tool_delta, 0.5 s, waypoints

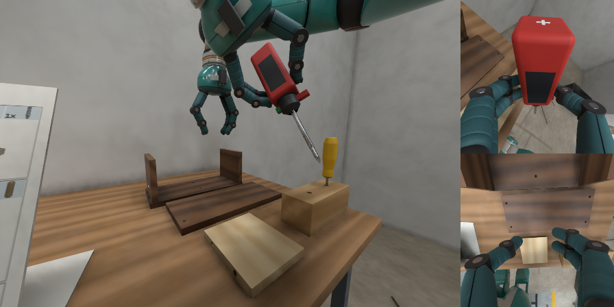R -38 -8 408, 1 100 0, 83 0 56, 44, tips 0 -31 145, 12 30 146, -12 30 146. L 80 -74 266, 66 60 44, 75 -50 -43, 35, tips 0 27 145, 12 -26 146, -12 -25 146. Base. Camera 209, 0 14 99, 100 0 0

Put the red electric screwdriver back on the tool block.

R500500500500500500501t500500500i500500500m500500500 L507506517498503514485t500464483i500530488m500530488 B500500500
